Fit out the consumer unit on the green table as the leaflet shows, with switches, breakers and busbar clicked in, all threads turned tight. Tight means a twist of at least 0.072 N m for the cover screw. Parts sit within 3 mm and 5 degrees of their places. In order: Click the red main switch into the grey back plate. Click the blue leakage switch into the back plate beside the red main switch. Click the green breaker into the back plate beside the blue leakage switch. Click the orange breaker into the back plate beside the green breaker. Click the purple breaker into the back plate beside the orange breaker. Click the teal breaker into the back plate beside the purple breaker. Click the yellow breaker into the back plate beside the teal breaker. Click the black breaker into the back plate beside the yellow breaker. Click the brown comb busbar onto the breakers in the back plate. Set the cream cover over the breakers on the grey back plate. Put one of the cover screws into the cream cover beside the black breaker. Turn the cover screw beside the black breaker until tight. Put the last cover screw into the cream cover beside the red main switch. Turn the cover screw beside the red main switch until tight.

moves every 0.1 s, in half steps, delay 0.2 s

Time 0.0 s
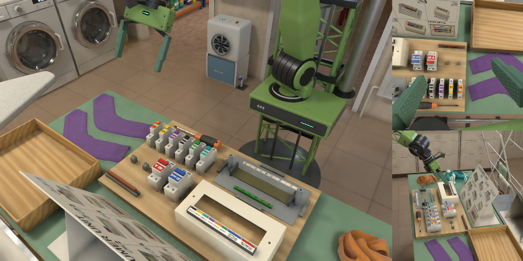C541 R459590418466587463409480537104e568482496

hold
R500494500
R500480500e500482500
R500464500e500464500
R500456500e500456500
R500458500e500458500
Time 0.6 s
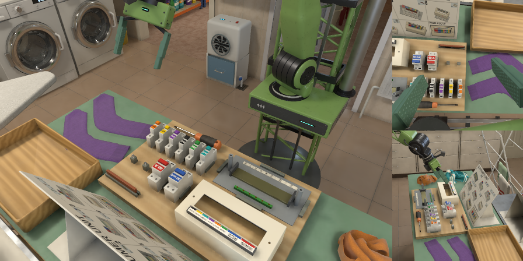C541 R459586418466587463409480537104e568481496

R500464500e498460499
R500480500e497474498
hold
hold
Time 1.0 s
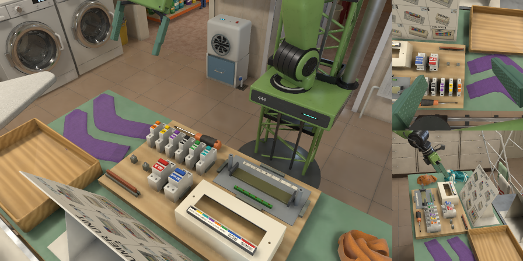C541 R459578418466587463409480537104e568470496

hold
hold
hold
B500498501
B500493505
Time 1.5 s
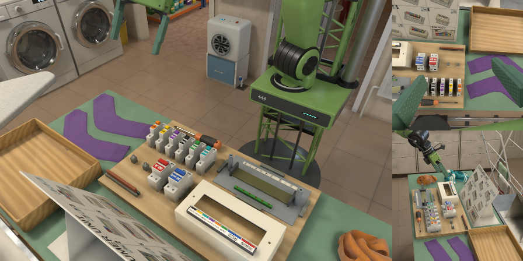C541 R459578418466587463409480537104e568471496

B500485510
B500477515
B500470520
B499464524
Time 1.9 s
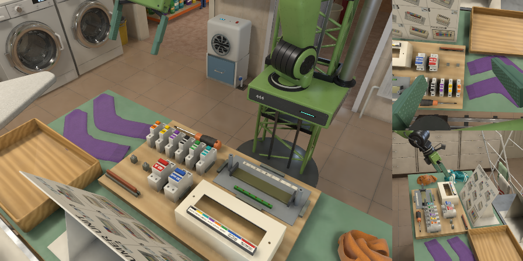C541 R458578417467587463408480534104e564471499

B498458528
B497452532
B496446535
B494442538
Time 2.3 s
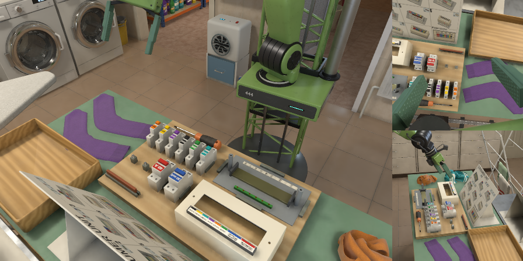C541 R454578417470587460406480528104e556471504

B491438540
B489436542
B487434544
B485433545
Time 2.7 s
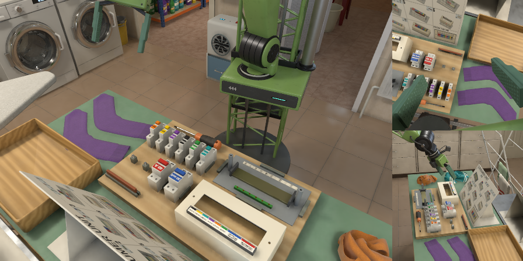C541 R449578418475587457403480516104e540471516

B482434545
B479435544
B478437543
B477440541
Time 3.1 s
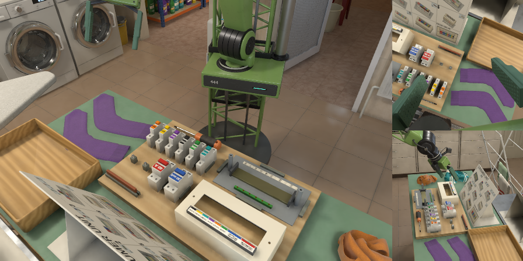C541 R445578421481587454402480503104e521471531

B476445539
B476449537
B477454534
B478460531
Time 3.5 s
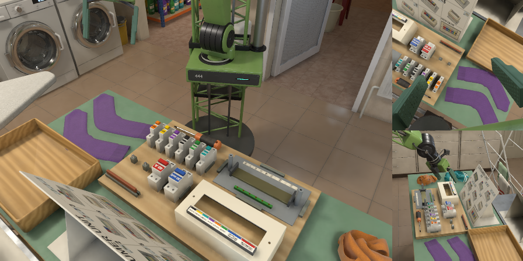C541 R442578428488587452403480489104e500471548

B480465527
B483471522
B486478518
B489484513
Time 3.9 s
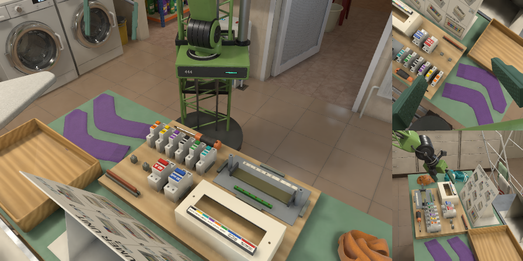C541 R442578432491587451404480482104e492471556

B493490508
B497495504
hold
hold
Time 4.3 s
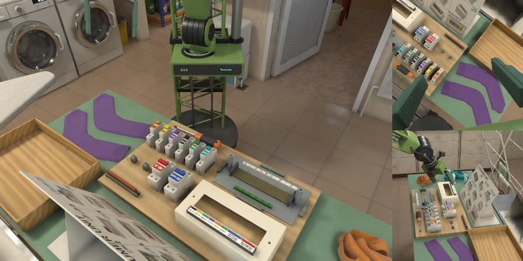C541 R442578435493587450404480478104e486471561

hold
hold
R506518483503494499460
R514540464507486497460
R520562447509480496460
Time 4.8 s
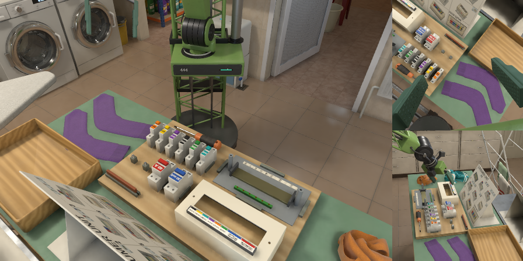C541 R443578435494587451405480477104e485471559

R526570441509474496470
R531576437509472493500
R534578436509474493500
R535578442506474494500
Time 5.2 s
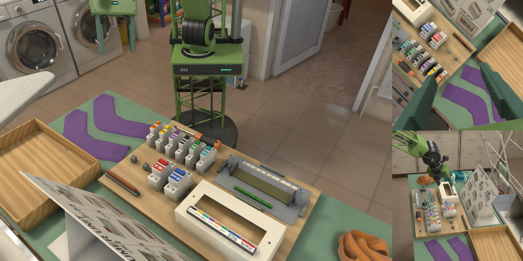C541 R447590425502590456409484463060e481475546

R537580443504474493500
R537580445505474491500
R539580447504472493500
R538580448502474492500
